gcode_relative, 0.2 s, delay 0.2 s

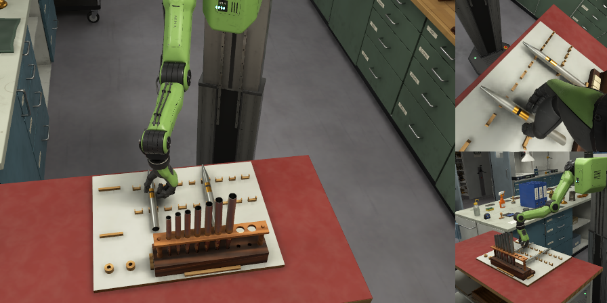R 557 -125 968, 20 -48 -85, -32 79 -52, 30, tips 15 24 124, 24 69 125, 6 69 125, -10 40 66. Base. Camera 1584 240 2167, -72 -10 -68, -20 98 6

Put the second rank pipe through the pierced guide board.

G91 G1 X0.1 Y0.9 Z-9.6 A0.0 B0.0 C0.0 S30.0
